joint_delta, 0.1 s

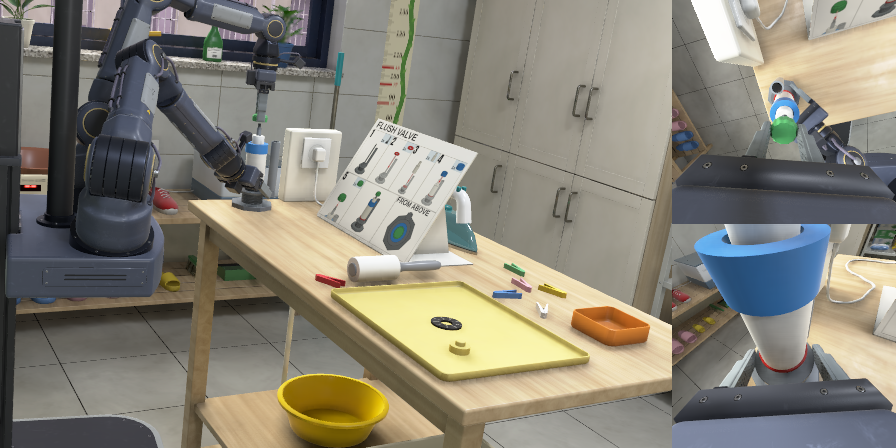R joints -78 81 -39 81 -23 -14 55, 473 337 44, 60 58 -55, 70 -72 0, 79. L joints -7 18 -16 78 -15 81 163, 473 338 241, 0 0 -100, -17 -98 0, 37. Torso joints 437. Base. Camera -144 -1798 566, 36 90 -26, 93 -34 12

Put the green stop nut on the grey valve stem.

R501500501499499501500489 L501501500507500490501489 B500500500
